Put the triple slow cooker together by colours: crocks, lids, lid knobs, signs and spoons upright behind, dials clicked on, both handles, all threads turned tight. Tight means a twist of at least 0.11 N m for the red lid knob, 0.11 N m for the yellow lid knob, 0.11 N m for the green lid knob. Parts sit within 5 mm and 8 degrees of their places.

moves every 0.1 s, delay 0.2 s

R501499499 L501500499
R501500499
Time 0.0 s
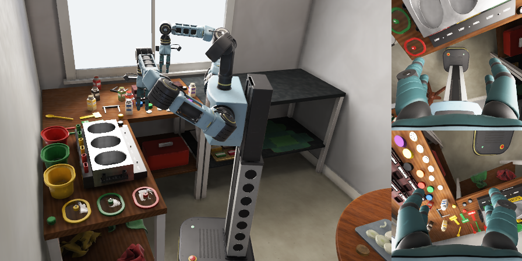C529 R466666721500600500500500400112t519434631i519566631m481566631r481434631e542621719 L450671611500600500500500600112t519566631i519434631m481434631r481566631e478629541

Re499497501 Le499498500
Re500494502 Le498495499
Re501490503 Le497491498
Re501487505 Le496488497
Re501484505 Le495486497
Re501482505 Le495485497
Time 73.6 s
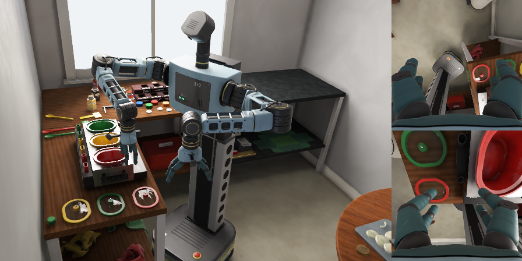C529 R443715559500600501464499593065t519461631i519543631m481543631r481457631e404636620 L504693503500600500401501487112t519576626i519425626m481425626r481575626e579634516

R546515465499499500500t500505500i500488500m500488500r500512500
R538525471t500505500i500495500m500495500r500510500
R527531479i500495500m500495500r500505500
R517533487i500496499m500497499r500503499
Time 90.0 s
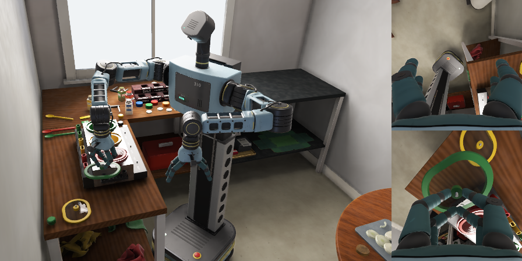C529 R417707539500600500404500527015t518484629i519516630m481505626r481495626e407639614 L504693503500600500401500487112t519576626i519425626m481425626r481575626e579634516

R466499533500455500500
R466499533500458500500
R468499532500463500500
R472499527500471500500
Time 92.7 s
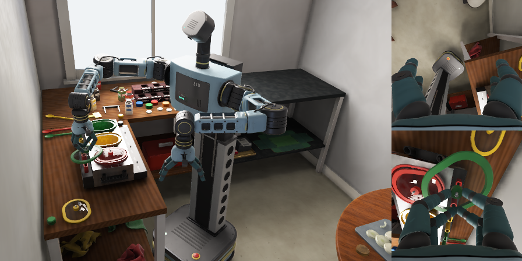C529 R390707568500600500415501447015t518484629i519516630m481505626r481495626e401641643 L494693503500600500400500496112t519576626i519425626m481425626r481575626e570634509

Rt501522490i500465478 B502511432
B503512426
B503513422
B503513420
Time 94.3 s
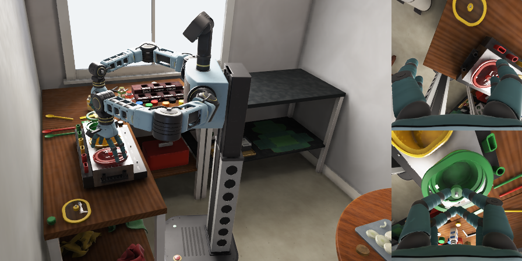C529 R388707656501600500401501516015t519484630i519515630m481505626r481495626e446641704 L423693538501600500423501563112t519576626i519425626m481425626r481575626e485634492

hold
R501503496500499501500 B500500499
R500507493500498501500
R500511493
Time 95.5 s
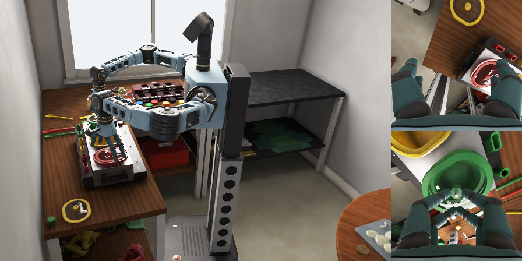C529 R388711655500600500401500516015t518484630i519515630m481505626r481495626e446642704 L422693539501600500423500564112t519576626i519425626m481425626r481575626e483634492

R502512501498501501500
R502517501497501501500
R501518501497501501500
R501518501498501501500
R501516500
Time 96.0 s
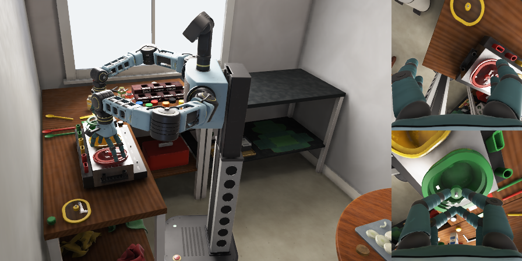C529 R388715655499600498401500516015t518484630i519515630m481505626r481495626e446645705 L422693539501600500423500564112t519576626i519425626m481425626r481575626e483634492

R502514500
R502512500
hold
hold
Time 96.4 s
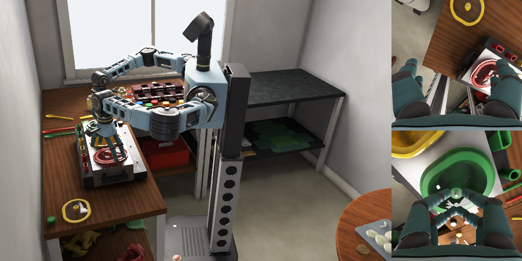C529 R388721655499600497401499517015t518484630i519515630m481505626r481495626e446647704 L422693539501600500423500564112t519576626i519425626m481425626r481575626e483634492

hold
hold
R499501501500492500500
R498500501500485500500
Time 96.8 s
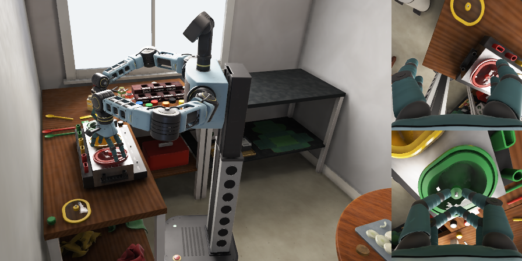C529 R388722655499600497401499517015t518484630i519515630m481505626r481495626e446647704 L422693539500600500423500564112t519576626i519425626m481425626r481575626e483634492

R498500501500485500500
hold
R501500500
hold
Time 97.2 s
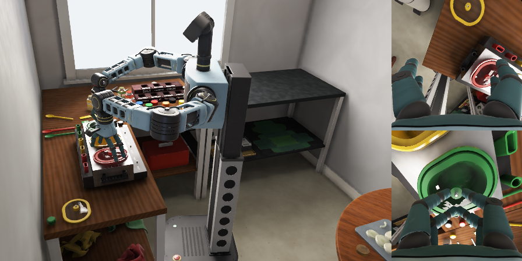C529 R388722655499600496400499504015t518484630i519515630m481505626r481495626e446648704 L422693539501600500423500564112t519576626i519425626m481425626r481575626e483634492

hold
Rt500512495i501480491m500488493r500512493
R501499500t501500500i500499500m500501500r500501500
Rt500498500i500502500m500502500r500498500
R501498500t500496500i500504500m500504500r500496500
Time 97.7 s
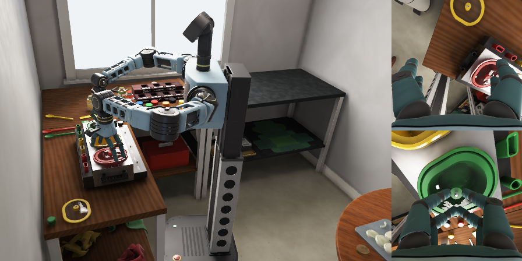C529 R388722655499600496400499503016t518483630i519516630m481506626r481494627e446647704 L422693539501600500423500564112t519576626i519425626m481425626r481575626e483634492

Rt500494500i500506500m500509501r500490501
R501498500t500493501i500507500m500512503r500488503
R501498501t500497501i500504501m500512504r500488504
R501498501m500509503r500491503
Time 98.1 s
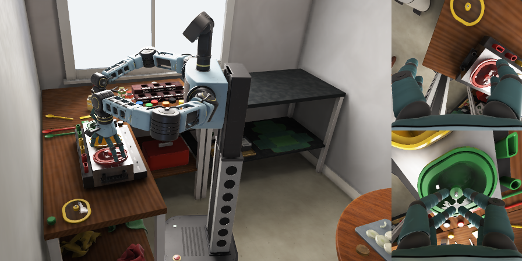C529 R388722655499600496400499503028t518477630i519521630m481513628r481487628e446647704 L422693539501600500423500564112t519576626i519425626m481425626r481575626e483634492

Rr500494502
Rm500503501r500496501
Rm500502501
hold
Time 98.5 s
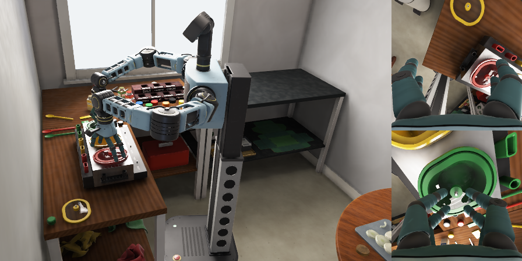C529 R388721655499600496400499503030t518477631i519523631m481522630r481478631e446647704 L422693539501600500423500564112t519576626i519425626m481425626r481575626e483634492

hold
R502492500 L498504498500501500500t500488506i500515505m500514505r500485505
R502484500 L493510495500502500500
R503472501 L487519491500505500500t500488504i500513504
R506463503 L481527487500508500500t500490502i500511502m500510502r500489502
R517458508501500500500 L474535483500513501500t500488500i500513500m500514500r500486500
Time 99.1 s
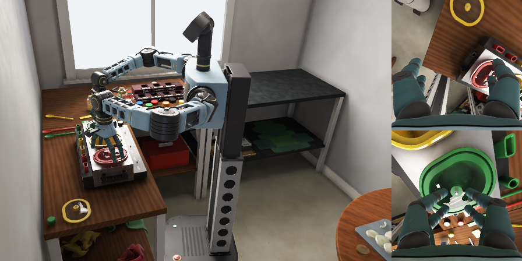C529 R388718655499600496400499503030t518477631i519523631m481523631r481477631e446646705 L421695538501600500424501565112t519566631i519436630m481435630r481564630e482635493

R528456514 L469542479500517501500t500488500i500512500m500513500
R541457521502500499500e528482531 L466546477500520501500t500489500i500512500m500512500r500488500
R548459525e534485534 L465548475500521501500t500489500i500512500m500512500r500488500
R551462526502500498500e537488533 L466546476500520502500t500488500i500512500m500513500r500487500
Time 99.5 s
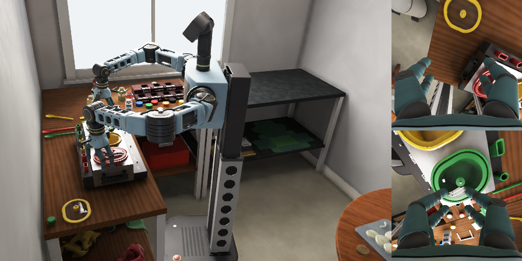C529 R393705658498600497400499503030t518477631i519523631m481523631r481477631e452640712 L412707532501600500434501575087t519552631i519449631m481449631r481551631e477639495

R550466525e536493529 L468544478500518502500t500489500i500512500m500512500r500488500
R544470523502500498500e533495524 L472538481500515502500t500489500i500512500m500512500r500488500
R538474519 L476533483499512502500t500488500i500512500m500512500r500488500
R529480515 L482525487499508502500t500498500i500503500m500503500r500497500
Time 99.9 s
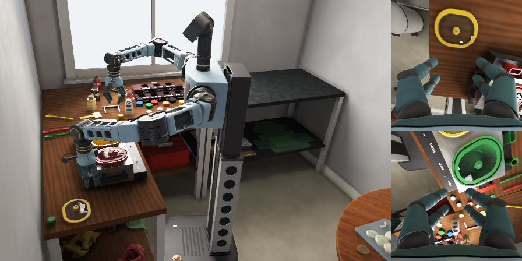C529 R408693667499600499400499503030t518477631i519523631m481523631r481477631e464637723 L402721524501600501452500588061t519539631i519462631m481462631r481538631e470645500

R522486510 L488517491t500491498i500514497m500514497r500486497
R513492506 L493509495t500497499i500504499m500504499r500496499
L497504498500501501500t500488498i500516497m500516497r500484497
Lt500499501i500499501m500499501r500502501
